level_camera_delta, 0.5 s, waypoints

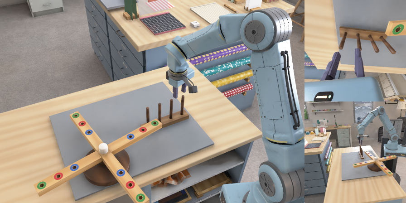R 85 720 858, 0 100 0, -71 0 -71, 38. Base. Camera 882, -1 66 75, 100 1 0

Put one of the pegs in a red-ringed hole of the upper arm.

R522511519501499499500 B500500500
